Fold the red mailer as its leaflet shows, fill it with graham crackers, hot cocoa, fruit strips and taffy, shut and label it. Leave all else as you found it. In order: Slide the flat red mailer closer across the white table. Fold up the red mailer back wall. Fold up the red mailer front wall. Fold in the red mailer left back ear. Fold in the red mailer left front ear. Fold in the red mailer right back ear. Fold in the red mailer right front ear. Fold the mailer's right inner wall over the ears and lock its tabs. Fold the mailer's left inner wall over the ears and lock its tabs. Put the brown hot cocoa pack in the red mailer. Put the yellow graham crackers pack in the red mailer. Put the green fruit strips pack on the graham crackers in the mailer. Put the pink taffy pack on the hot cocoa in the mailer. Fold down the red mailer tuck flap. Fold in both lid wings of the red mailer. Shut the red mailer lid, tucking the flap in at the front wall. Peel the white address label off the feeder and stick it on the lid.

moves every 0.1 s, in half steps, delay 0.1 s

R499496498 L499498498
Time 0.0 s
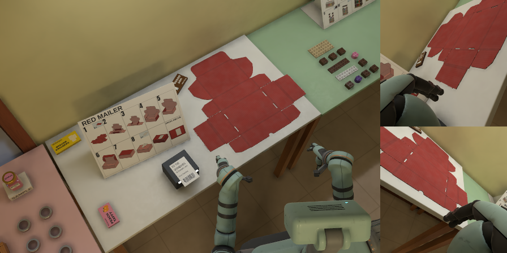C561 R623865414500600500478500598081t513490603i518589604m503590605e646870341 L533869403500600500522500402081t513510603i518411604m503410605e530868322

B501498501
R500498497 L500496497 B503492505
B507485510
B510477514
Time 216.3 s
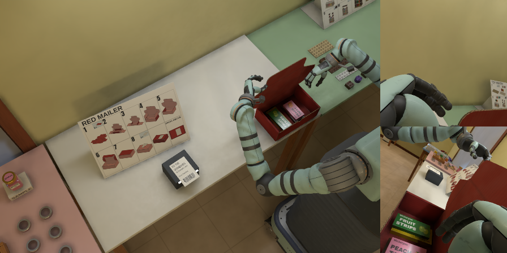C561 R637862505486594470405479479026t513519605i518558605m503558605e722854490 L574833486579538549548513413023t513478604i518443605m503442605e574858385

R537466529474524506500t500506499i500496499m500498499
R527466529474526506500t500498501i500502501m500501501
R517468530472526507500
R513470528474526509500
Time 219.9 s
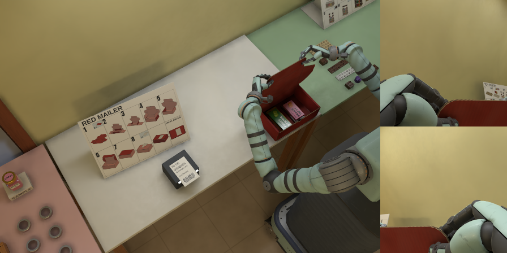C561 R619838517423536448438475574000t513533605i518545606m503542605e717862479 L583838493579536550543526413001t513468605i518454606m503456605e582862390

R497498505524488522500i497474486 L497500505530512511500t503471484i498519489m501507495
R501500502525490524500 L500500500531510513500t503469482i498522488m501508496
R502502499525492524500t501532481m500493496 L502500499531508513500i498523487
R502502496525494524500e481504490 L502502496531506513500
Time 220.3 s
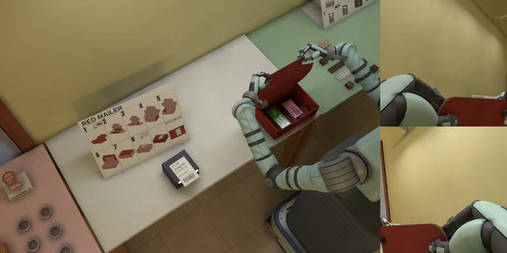C561 R618838519422532447438452562000t516534604i518545606m504540604e712863477 L582838495580532550532548418000t515465604i518454605m504459603e586863394

R502506496523496525500e489502493 L502506496531504513500t500471483e510502509
R502508499523498525500t499531482i497472485m501496498e491502495 L502508499531502513500i499524487e503500503
R502510499525500524500e491502495 L500510500531500513500e504502505
R502514499525502524500t496530482i497471484m500497499e491502495 L500514500531498513500e508502506
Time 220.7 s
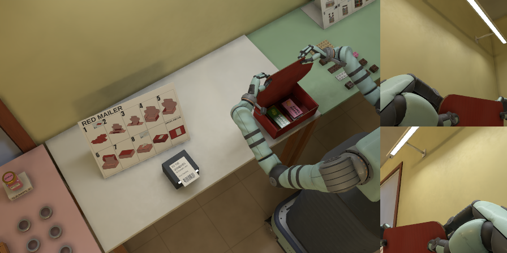C561 R618839518417526450448431550000t518536604i518547607m504538603e709863475 L582839495579527555524569432000t518464603i517453605m505460603e589863396

R499516498524504522500e488502492 L502516499530496511500t496474485i499526486e512504505
R500518497524506522500t493526483e481504487 L502518499529494513500t493476486i499526485e519504510
R502522499524508522500t491525485i497471485 L502520499529492513500e526506515
R500526500524510522500 L502522499529490513500t490480488i499528484
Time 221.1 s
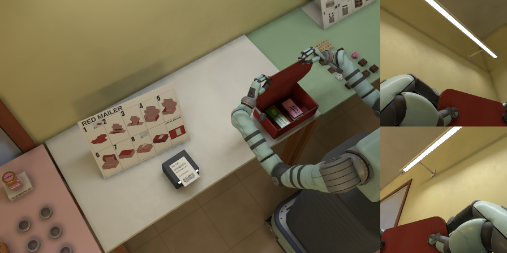C561 R619840518412519457463415537000t522540602i518548607m503537603e707864473 L582841494575519563519585451000t522459601i517452606m505462602e592864398

R498530501524512519500t496524485m501495496 L500526500527488514500
R498532501523514518500 L501530502526486515500t488481488m499507496
R497530500523516518500i497471485m501490493 L501530502524486514500
R500528497523516518500m500486492 L503528500523484515500t488480487m500512493
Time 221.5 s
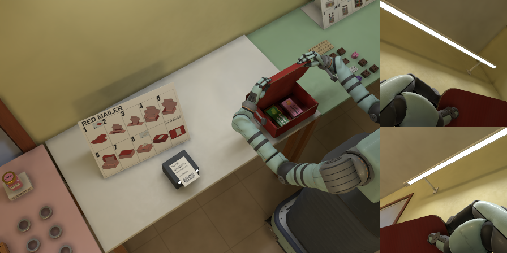C561 R619844518406511468481405523000t523541602i519549607m504543605e701865468 L582844494567511574513596474000t521460602i517452606m504457604e598865401

R501528494524516516500 L504528499523484515500t489480488m503514492
R501528494524514514500i497473487m500483490e490498498 L503530497524486516500i498527485m503515491
R501530494524514514500e498496507 L503532497523486518500
R499530496524512514500t500528483i497476488m501481488e495494509 L504530499521488516500t494477486i498524486
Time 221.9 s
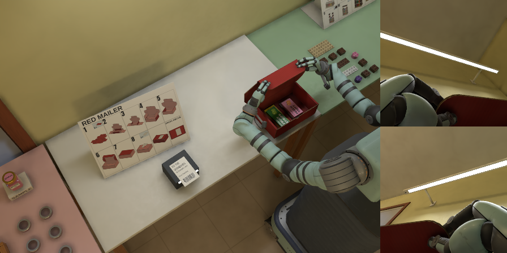C561 R619850518402502482497400506000t519538603i518547607m503547607e697865466 L582850494556502583504600495000t514463603i517454606m503454606e602865404

R497518497514508507500 L502520499512494511500i498522487m502518489
R499508498503502500500t503530481i497478489m502478487 L500510500501498504500t499475486i498520489
hold
hold
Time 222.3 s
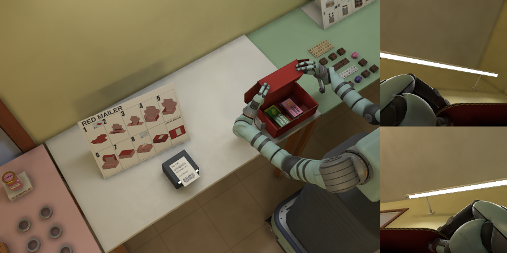C561 R619854518401496488504400495000t517536604i519545606m504549608e696865467 L583853495551497586497600506000t508464603i518457604m504453606e603864406

R505488488490496491500i497480490 L505490488489504493500t502475487e502512475
R512474480480494485500t504524487i498485493m502484492 L512478477480506488500t502481491i498515493m500514493e508524454
R515470474478494487500t501509496i499495498m501494497e537522469 L515472474478506487500t500493498i499505498m500504498e513522453
R515470477480496488500t499499500i501500500m500502500e543518480 L514474476481504487500t499500500i499500500m499498501
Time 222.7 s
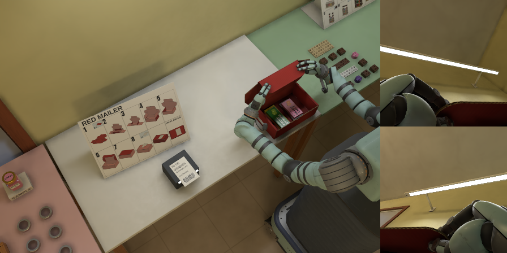C561 R620851516401501486499400501000t518536604i517545606m503548607e699867463 L584851493552501585501600498000t509465603i518456605m505454605e604867401

R512476480483498488500t499498500i503500500m499503501e536514483 L512478480485504489500t498501499i499499499m499497500
R510480484485498492500t499498500i501501500m499504501 L510482484488502492500t499501499i500500499m500497500
R510482487488498495500t499498500i501502499m500504500 L508482485489500493500t499502499i500500499m500497500
R509484490492500496500t499494500i501507500m500506499 L506484485492500494500t500505500i500496500m500494500
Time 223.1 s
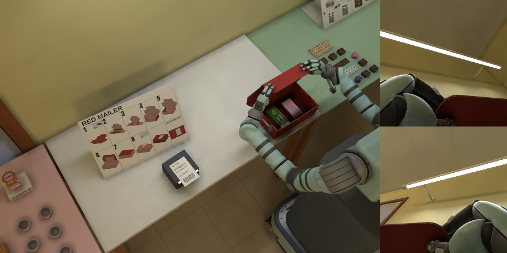C561 R622847512402507484491401514003t517533604i518547607m502550608e707870459 L586847489554506584509599486002t509467603i518453605m504451606e607870394

R512486493495500497500t498489501i500511499m501508499 L501486486495502494500t502511501i500490500m500492500
R515490496496500498500t497491500i499508499m501505498 L497488484t503510501i500490500m499494500
R521492501t497494500 L491490479500500500500t503506501i500494500
R532492504504500502500t498498500i499500500m500499499 L484492472503500503500
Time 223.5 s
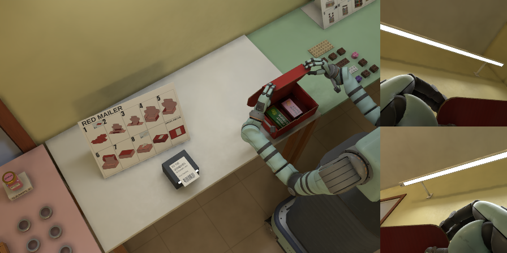C561 R625844511402509484488403519020t515524605i518556605m503557606e710871457 L586844486555508583513597482019t510476604i518445605m504444606e607871390

R546494508510500502500t499496500i500503500m500503500 L476494462505500509500t501503500i500498500m500497499
R556496511514502501500 L469496453506498513500t501503500
R558498514522504498500i500502500m500502500 L463500453507496520500m500498500
R557502518529506494500 L462502454506494529500
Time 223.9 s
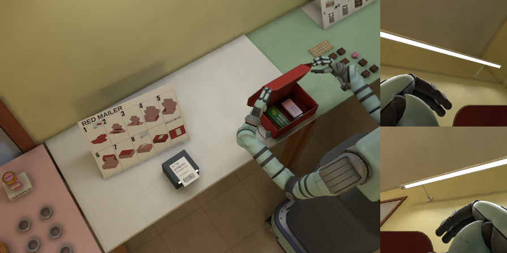C561 R634843513402509485489402513026t513520604i518559605m503559605e716872458 L581843478554509584507598484026t512480604i518441605m504441605e604872385

R556504521532508492500 L460502455504492533500
R556504521534508487500 L460502455503492534500
R556504521534508487500 L460504455503492534500
R556504521534508487500 L459504454504492536500
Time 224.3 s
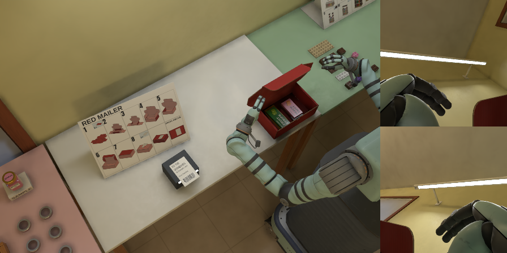C561 R647845518402519494482402491028t513519604i518560605m503560605e724871461 L572845468546518587485598487028t512481604i518441605m504440605e597871379

R557504518532508489500 L460504455502492537500
R555504519534508490500 L460504455501490536500
R554506520535508489500 L461504457503490534500
R549506519534508487500 L465504461503492534500
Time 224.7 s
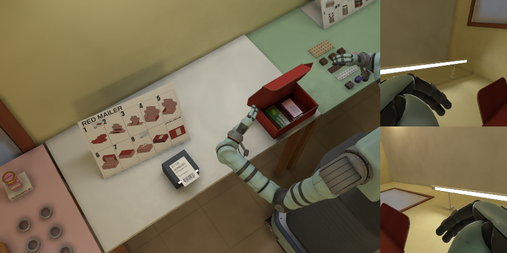C561 R659847523404527506473409468028t513519604i518560605m503560605e733869465 L562847459533528590459590487028t512481604i518441605m504440605e590869373

R536506515534508487500 L471504472503494534500
R523506512532504489500 L477506482503496534500
R515508511531496490500 L480506491503504534500
R510506512531488490500 L483506496503512531500
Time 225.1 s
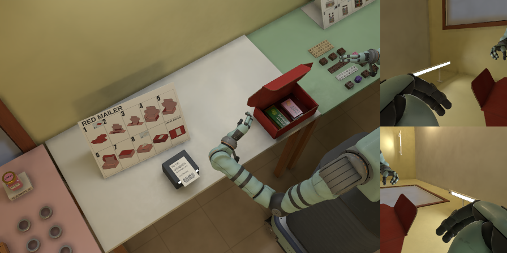C561 R667849527407533519463423448028t513519604i518560605m503560605e738867467 L555848452520532592438577487028t512481604i518441605m504440605e586866369

R509506514529484488500 L485508497503516531500
R510508512529482488500 L482506497501518533500
R510508512529480488500 L483504498501520533500
R505506512529480488500 L487506500502520530500
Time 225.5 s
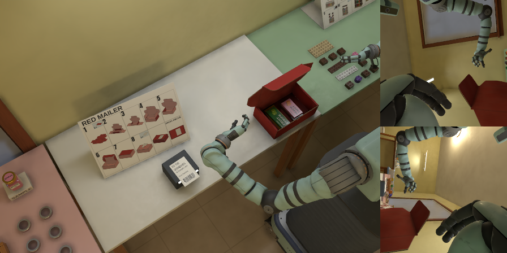C561 R669851530408536516464440428028t513519604i518560605m503560605e740862475 L551851452522536591420560496028t512481604i518441605m504440605e577861370

R492506509529482488500 L493508511502518530500
R477506506529482488500 L499508524501518533500
R460506505529480488500 L509508542501518533500
R446508504529482488500 L518508556500518531500
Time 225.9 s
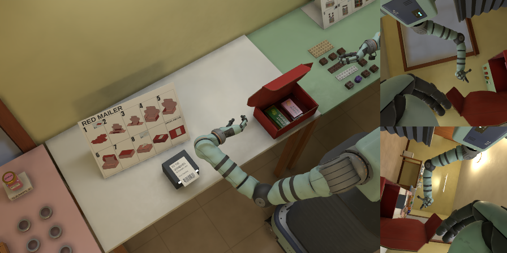C561 R667854532409540511472461412028t513519604i518560605m503560605e738856484 L549853455527540588408539510028t512481604i518441605m504440605e569855375

R439508502531482490500 L523508562500518531500
R438506500531482490500 L524508563503518531500
R439506499529482488500 L527508564503518531500
R445506499528482490500 L525506558502518530500
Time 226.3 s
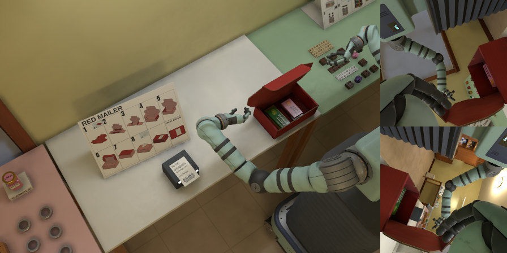C561 R654856533411545508484484403028t513519604i518560605m503560605e728852491 L553856468529545585404516524028t512481604i518441605m504440605e567851388

R466502500516490494500 L514502535500510518500
R489496499506498498500 L506498510
L503494497501500502500
hold
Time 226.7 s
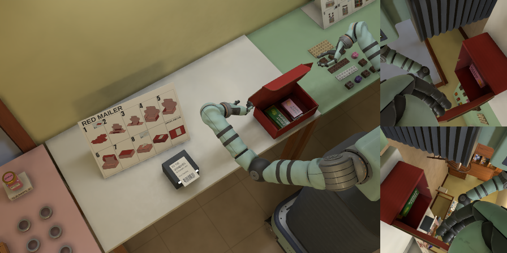C561 R646858534413548506492498400028t513519604i518560605m503560605e721849494 L556858477530549582405503532028t512481604i518441605m504440605e567848396

hold
R502498499
hold
L502498499
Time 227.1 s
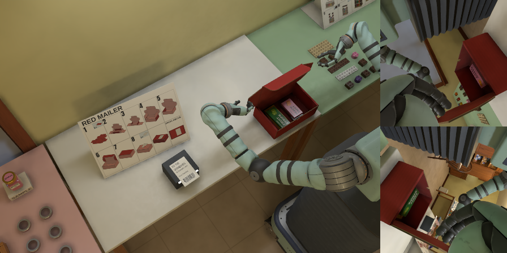C561 R646857533413548506491498400028t513519604i518560605m503560605e721849494 L556857476530548582405502533028t512481604i518441605m504440605e567848396

R500498497 L499498498
hold
hold
hold
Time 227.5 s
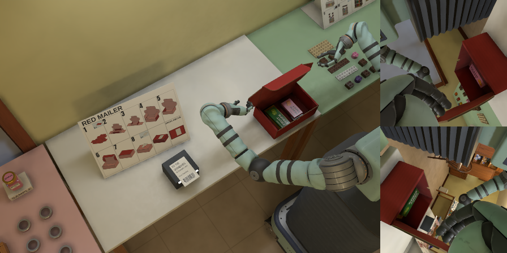C561 R646858533413548506491498400028t513519604i518560605m503560605e721849494 L556858477530548582405502533028t512481604i518441605m504440605e567848396

R488502492501500502500 L515500506501498502500
R472506485504498502500 L528504515503498503500
R467506483505498503500 L531506518505498503500e528518518
R470506483t500503500i500497500m500497500 L530506517t500497500i500502500m500503500e528518518
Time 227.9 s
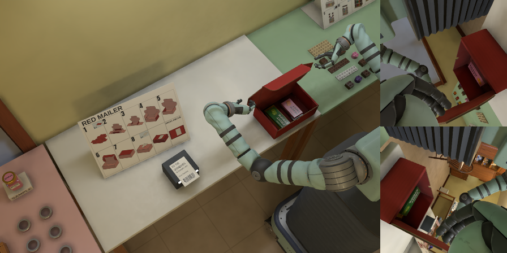C561 R642859532412547507492500400028t513519604i518560605m503560605e719850493 L560858479528548583405501532028t512481604i518441605m504440605e569850397

R474504485503500503500t500505500i500495500m500495500 L527506514504500502500t500495500i500504500m500505500
R478502487i500495500m500495500 L523504512m500505500
R481502487t500504500i500495500m500495500 L519502510t500496500i500504500m500505500
R484502490t500503500i500495500m500495500 L515502508t500496500i500504500m500505500
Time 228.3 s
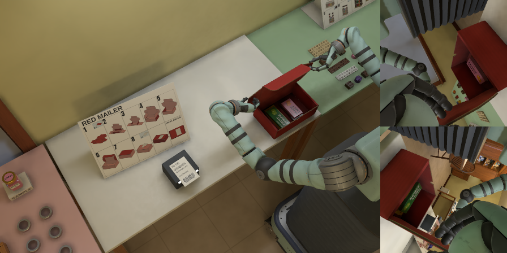C561 R636860529411546507492501400019t513524604i517555605m503555605e715852491 L565860483527546585405499531019t512477604i518445605m504445605e574853399

R491500492t500503500i500495500m500495500 L509500505i500504500m500506499
Rt499504500i500495500m500495500 Lt500496500i500504500m500506500
Rt499504500i500495500m500494500 Lt500498500i500504500m500505500
Rt500504500i500494500m500494500 Lt500501500i500504500m500499500
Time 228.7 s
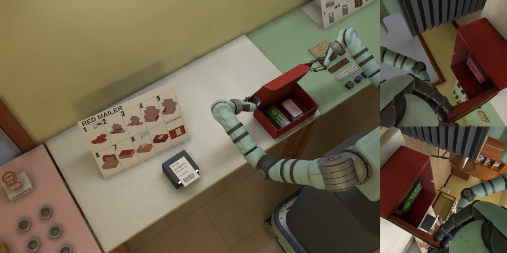C561 R634861528411546507492501400009t513527604i517549606m503549606e713853490 L566861484527546585405499531011t513474605i518449605m504451606e576854400

Rt500499500i500494500m500499500 Li500504500m500499499
R503498497502502499500t501506498i500496498m500496498 L505498496498498501500i500504500
R504498486501510494500t502520492i499489494m501492495 L517498486494488502500i500505500
R507496471501520492500t504530485i499484490m501488493 L529496476493480504500i500505500
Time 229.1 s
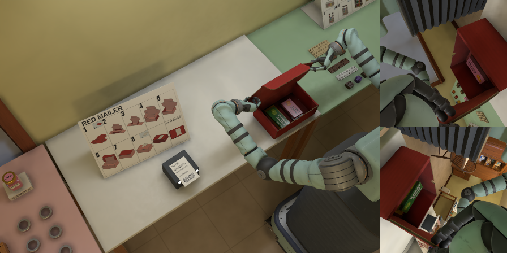C561 R634861527412547509491502400004t513529604i517543605m503547606e714853490 L567861483526547585405499530011t512476605i518454605m504450605e576854400

R506496461499526493500t504531484i499483490m501487493 L536496475494474502500t501491498i499503498m500502499
R505498459500530497500e509542445 L537498479497470500500t502478492i499510494m500507497
R501498463500532500500e501542439 L535498486500470500500t504468485i498516490m500510495
R495498465500532503500e496538436 L534498490503470500500t504471485i498518489m500510495
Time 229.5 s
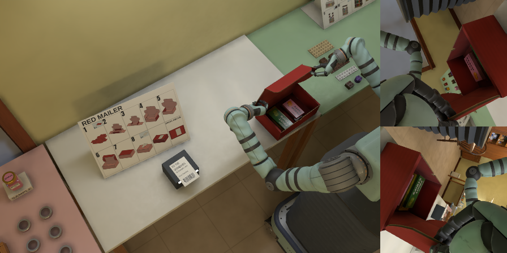C561 R636861520418551526471503404000t513532603i517541604m503544604e718861481 L573861479507551586400498509001t513469603i518459604m503453604e584863392

R490500469501532504500m501491495e492534437 L530500496504468499500t504473486i498517490e554530474
R488500473501532504500e497528443 L530500501504468499500e545524470
R488498473501530504500e505522449 L528498503504468499500i498517490m501507497e544520474
R487498475501530504500e506518454 L527498504506468501500e545518476
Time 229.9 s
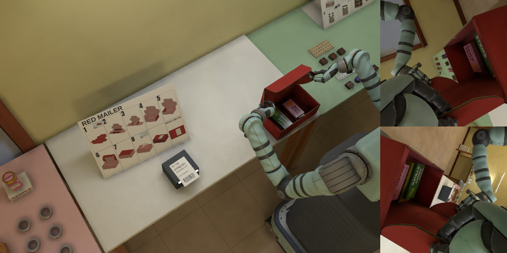C561 R634861515426549546448502414000t513533603i517542604m502543604e718868467 L579861478486549586401498485000t513468603i517459603m502456603e596869386

R485500479501532504500e505516456 L528498505506468501500e546516480
R483500480501532504500t503526485i499481489e503514456 L528498508504468499500e544514484
R482500478503530503500e498512457 L526500509503470500500e544510487
R482502478504530505500e497510456 L525502508504472502500e543508485
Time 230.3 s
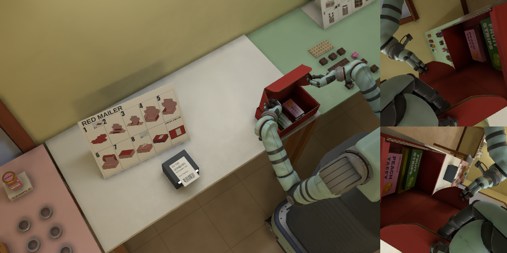C561 R631862511438546563429501429000t513534603i517543604m502543604e719872458 L583861479465546582408499461000t513468603i518459604m503457603e606873381

R491508476506524508500e508510454 L524508501508476504500e542508473
R499516474510518509500e526510453 L525516492514482507500t502474487i498519489e539508457
R510524471517510512500e547506456 L524524482519490510500e528506437
R515532472521504516500e565502462 L520532478523494515500e514502423
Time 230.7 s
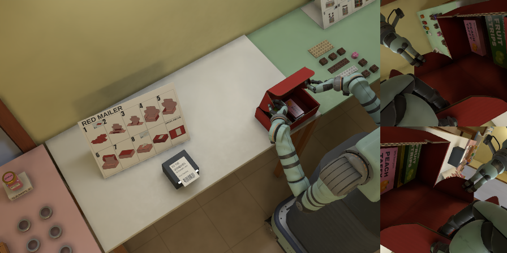C561 R631864507447538575418500442000t513534602i517544604m502543604e721874448 L588863478450538578416500446000t513467602i518458604m503457603e615875375

R517538473524502516500t502525486e573496473 L518538475524498516500e499496418
R516542476524502516500e571492482 L516542476524500516500e479490419
R513544478525500518500 L513544478525500518500e450482424
R513546481527500517500 L512546483525500518500e419474434
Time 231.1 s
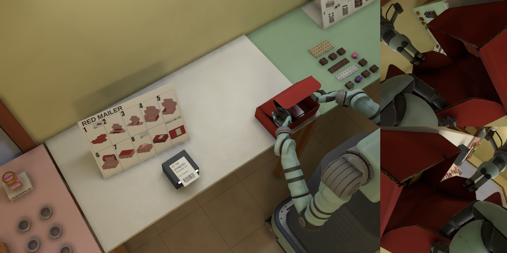C561 R634870501445517582417499444000t513534602i517544605m502543604e735874441 L592870472445517582417500445000t513467603i518458604m503457603e615874358

R511548485526500515500 L510548487524500516500e378460456
R512546490523500515500 L504548486521500516500e352446485
R510532497515500508500 L497534487512500511500
hold
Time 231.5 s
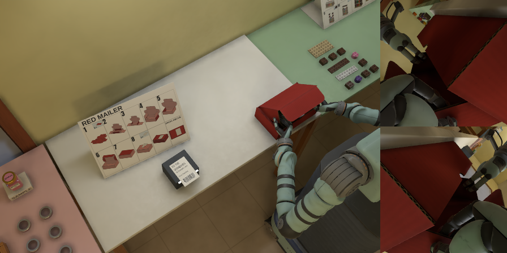C561 R637879498445495583417500444000t513534602i517544605m502543604e749868452 L593878469444495583417501444000t512467602i518458604m503457603e592866349

Rt500522489i499481489 L497506497t503476487i498521487
R502500499t499516493i499485492m502495497
L497504500
Ri499486493m502495498 L499498498500500500500
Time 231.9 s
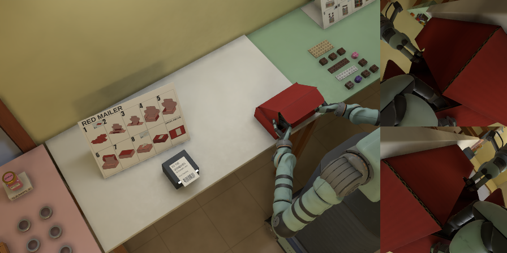C561 R638880499444494583417500444000t513533603i517543604m503543603e750867455 L593879469444494583417500444000t512467602i518457604m503456603e588864349

Rt500518492
hold
hold
Rt500517493i497488494m500497499 Lt502479491i498519489
